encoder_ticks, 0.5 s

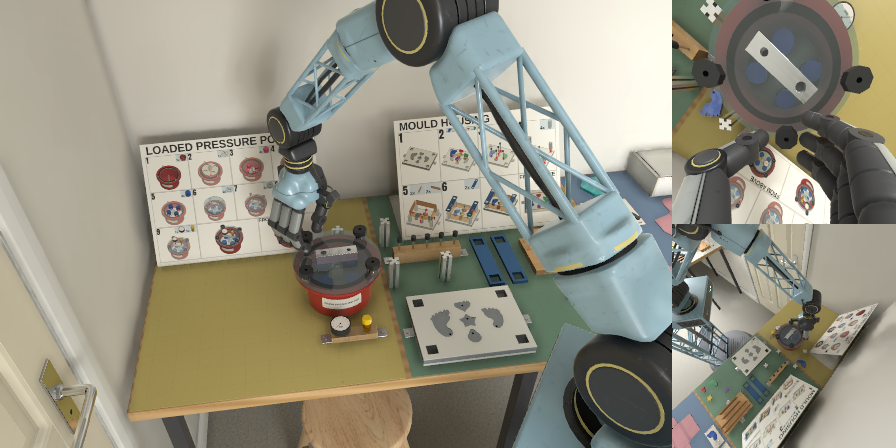R joints 19 45 0 92 0 44 -98, 747 -242 145, -1 0 -100, 19 98 0, 40, tips 0 -32 176, 30 30 178, 0 31 178, -30 30 178. Torso joints 560. Camera 137 536 974, 43 -64 -64, -85 -53 -4
2265,2556,2046,3091,2046,2552,933,40,0,-32,176,30,30,178,0,31,178,-30,30,178,560

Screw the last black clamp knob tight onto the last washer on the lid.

2268,2559,2049,3092,2043,2547,922,29,0,-25,176,30,24,178,0,24,178,-30,23,178,560
